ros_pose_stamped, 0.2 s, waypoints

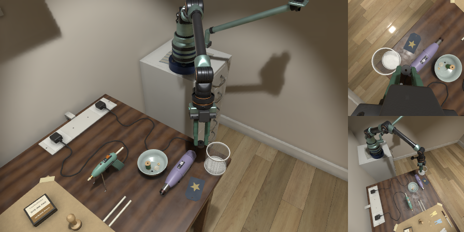R 496 385 886, 21 16 -96, 62 -79 0, 23. Camera 952 594 1498, -58 -41 -71, -57 82 0
pose: {position: {x: 0.4962, y: 0.3850, z: 0.8862}, orientation: {x: -0.937, y: -0.323, z: -0.127, w: 0.043}}
gripper: {position: 0.0230}

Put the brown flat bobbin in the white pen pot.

pose: {position: {x: 0.4712, y: 0.4209, z: 0.8861}, orientation: {x: -0.924, y: -0.355, z: -0.130, w: 0.049}}
gripper: {position: 0.0004}
